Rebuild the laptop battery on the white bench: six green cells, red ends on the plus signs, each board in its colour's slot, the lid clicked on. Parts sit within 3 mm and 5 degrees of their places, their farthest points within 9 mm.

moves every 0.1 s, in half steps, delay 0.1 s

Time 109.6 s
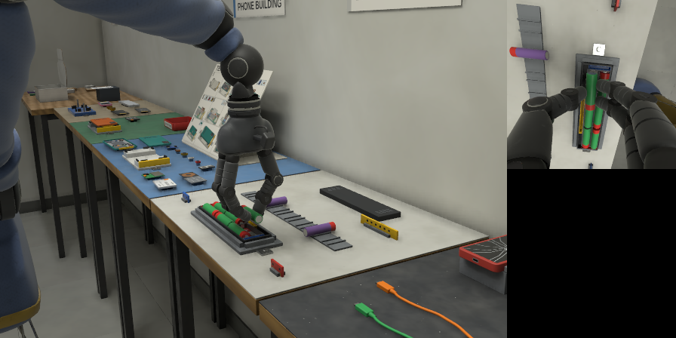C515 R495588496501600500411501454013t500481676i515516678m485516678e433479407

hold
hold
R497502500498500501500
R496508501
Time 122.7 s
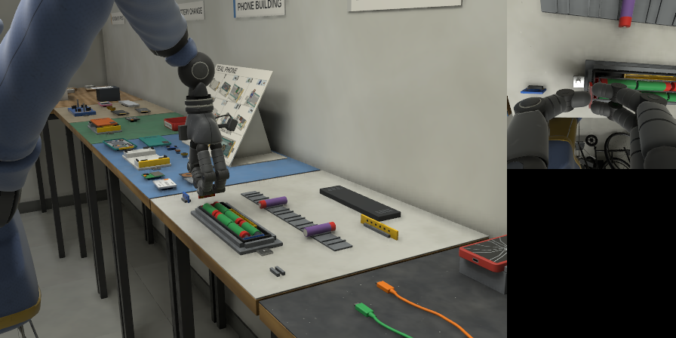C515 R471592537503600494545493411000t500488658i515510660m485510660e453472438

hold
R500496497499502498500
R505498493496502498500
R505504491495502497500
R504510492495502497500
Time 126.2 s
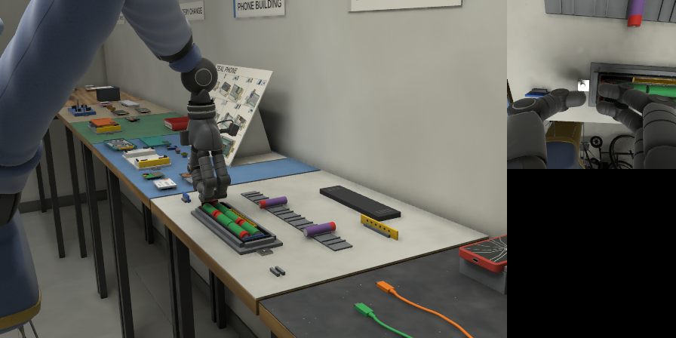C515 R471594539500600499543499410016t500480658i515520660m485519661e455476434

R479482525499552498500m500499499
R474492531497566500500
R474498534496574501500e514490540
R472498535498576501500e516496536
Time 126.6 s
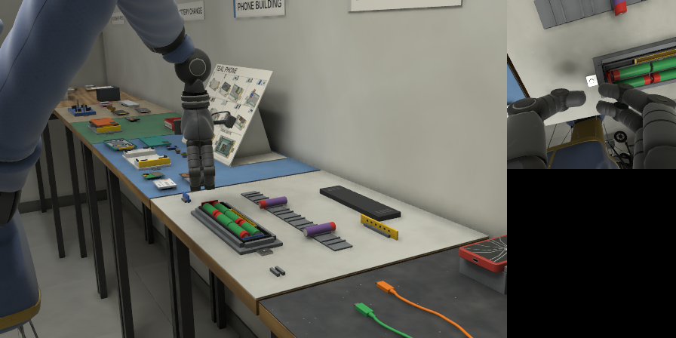C515 R467590544501600498509498400016t500480658i515519661m485518661e454471440

R472498535498578501500e516496533
R472496535498578501500e515496534
R472498535497576503500e517500530
R474498534498574504500e523510525
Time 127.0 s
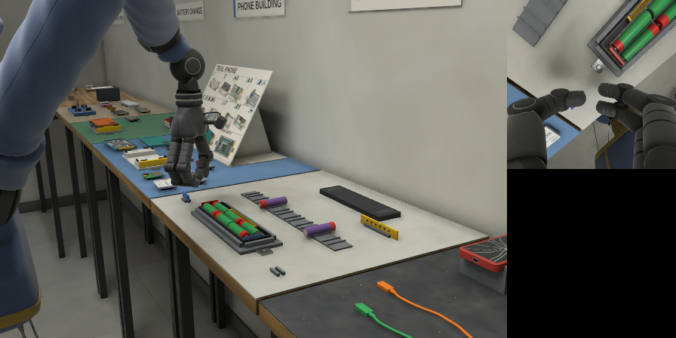C515 R462590551499600496454495411016t500480658i515519661m485518661e456469449

R475504530498570504500e545536515
R479510528500562503500e550542511
R485516520500544503500e536530510
R487516513501528502500
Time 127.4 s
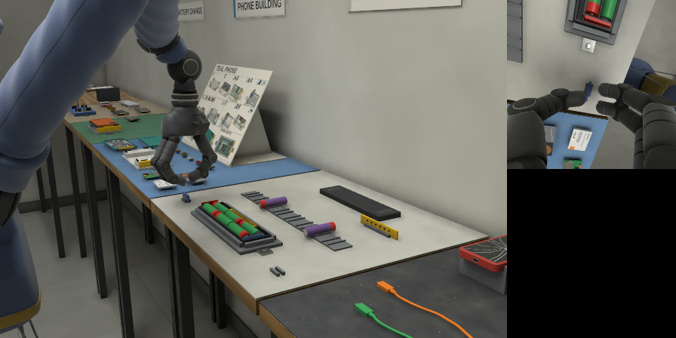C515 R457592558494600496415493448016t500480658i515519661m485518661e465474455

R491510508500514500500
R496502501500504500500
hold
hold
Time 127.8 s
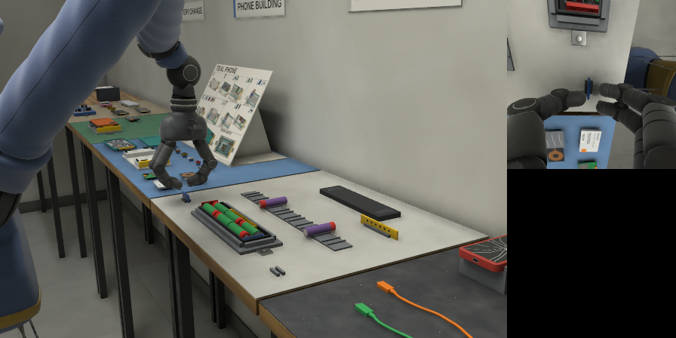C515 R456594559494600496411493456016t500480658i515519661m485518661e466474456

R498504501
R498512501
R498520501
R498522501
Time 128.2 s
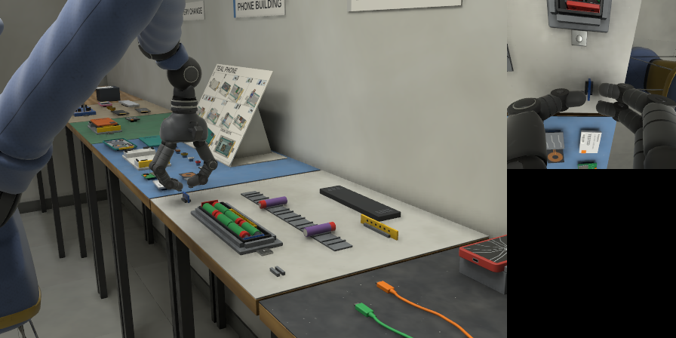C515 R456595559493600496411492456016t500480658i515519661m485518661e466475456

R498520501e523524500
R498516501e527530496
R499508498e519522495
hold
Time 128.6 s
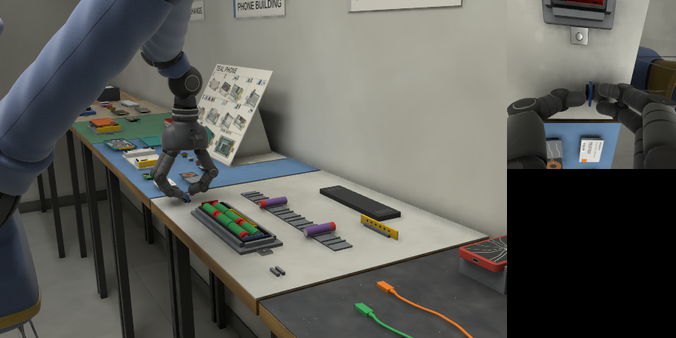C515 R457600559493600496411492456016t500480658i515519661m485518661e470479457

hold
hold
Rt500504500i500495499m500495499
Ri500494499
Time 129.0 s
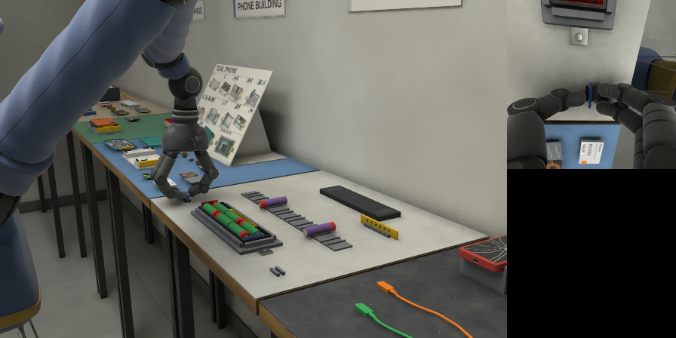C515 R457600559493600496411493456014t500481658i515518660m485517660e471479457

Rt500504501m500495500
Rt500503500i500495500m500495500
Rt500503500i500495500m500495500
Rt500504500m500495500
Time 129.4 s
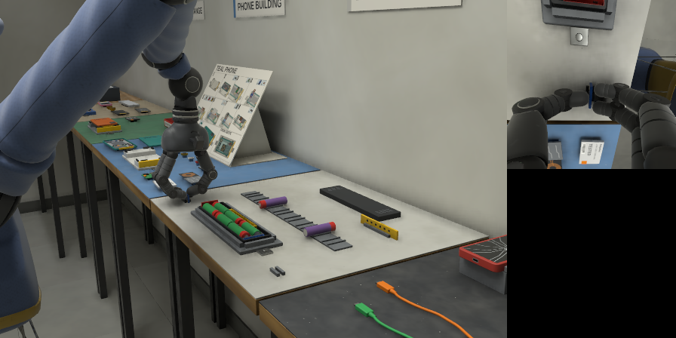C515 R457600559493600496411493456004t500485659i515512660m485512660e471479457

Rt500504500i500495500m500496500
Rt500500499i500500499m500500499
Rt500501498i500498498m500499498
Rt500503497i500497498m500497498
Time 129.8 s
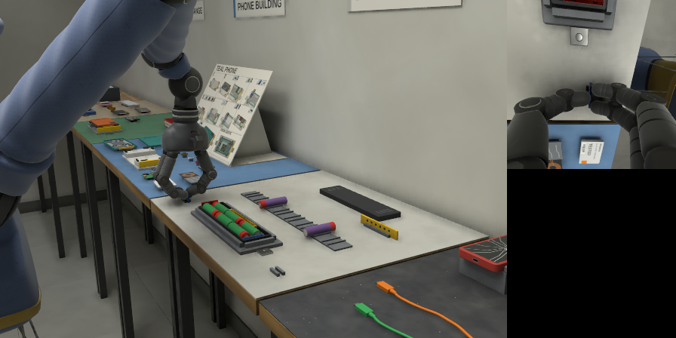C515 R457600559493600497411493456001t500487659i515510660m485510660e471479457

R497496503
R497482503t500504498m500496499
R497466500i500497499
R499448496500498500500
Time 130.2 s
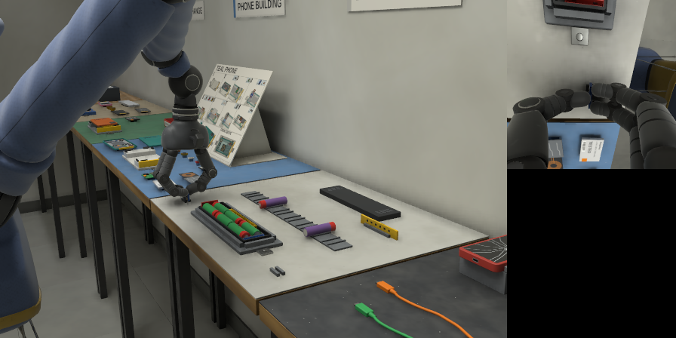C515 R457598559493600496411493456000t500487658i515509660m485509660e470479457

R501438492500494500500t500504498
R511448476500484500500
R523466458500474500500e484506451
R537482434500462500500e488518438
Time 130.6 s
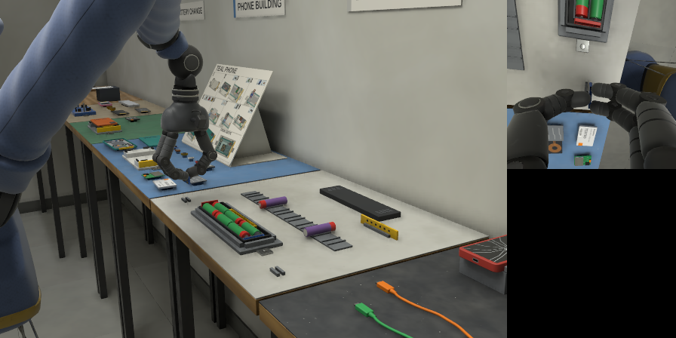C515 R458588555494600497415493448000t500487658i515509660m485509660e464475451

R546492420499450498500e486522429
R550496409499444498500e483526424
R551498407499444498500e481528425
R551498407497444497500e482530427
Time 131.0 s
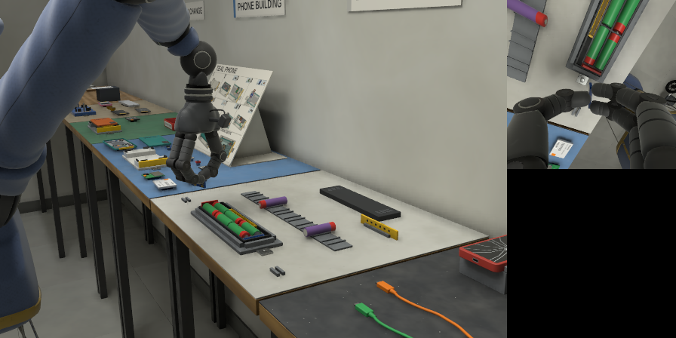C515 R468586538494600495438493422000t500487658i515509660m485509660e461479436

R551498407497444497500e482534430
R551498407497444497500e482538430
R551498407497444497500e478538431
R550498406497442497500e463522438
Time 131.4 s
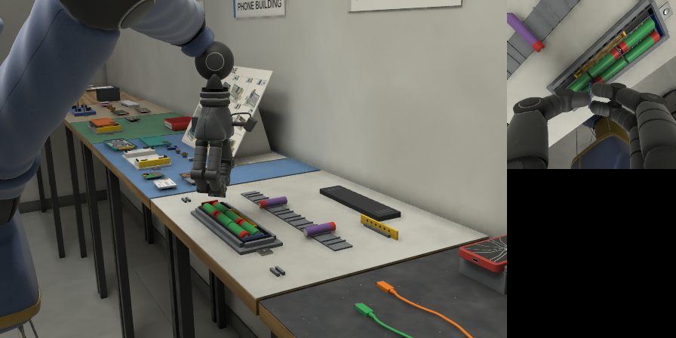C515 R479586518497600494474494404000t500487658i515509660m485509660e456487420

R550498406496442495500e449506443
R550496409496444495500e443496448
R549498411497448497500e436484459
R546504417497450497500e432474470
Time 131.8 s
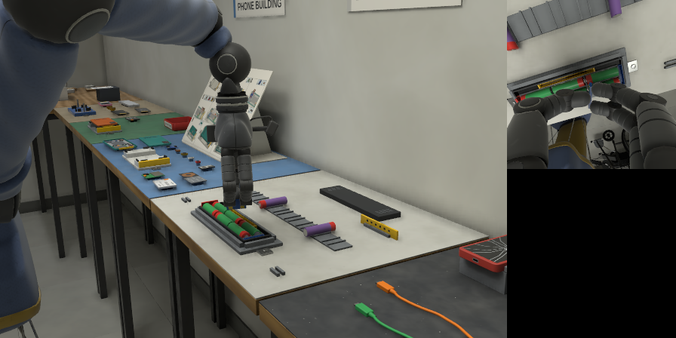C515 R490587499500600494515494401000t500487658i515509660m485509660e447490407

R542510425497454497500e437468482
R530516445497468497500e452468495
R518520465497480497500e467472504
R507514484497490497500e483484504
